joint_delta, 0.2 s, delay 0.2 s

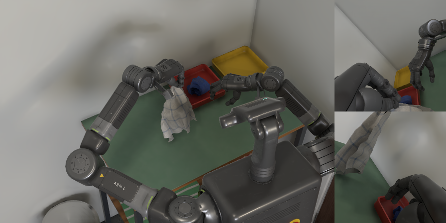R joints 34 42 -16 112 70 -65 -13, 511 -183 121, 25 28 -93, 65 67 37, 46, tips 15 16 124, 24 77 125, 6 78 125, -10 41 66, -21 39 60. L joints 93 36 -64 99 99 -56 -8, 501 0 303, 14 -35 -93, -32 87 -38, 0, tips 16 -42 126, 24 -47 124, 8 -50 127, -10 -43 56, -22 -42 51. Torso joints 241. Base. Camera -581 574 1588, 58 -29 -76, -45 -89 -1

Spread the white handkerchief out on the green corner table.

R503493502455622494348501t500500500i500500500r500500500l500500500 L516523509514493515536500t502473489i496510495m497515492r500500500l500500500 T502 B500500500
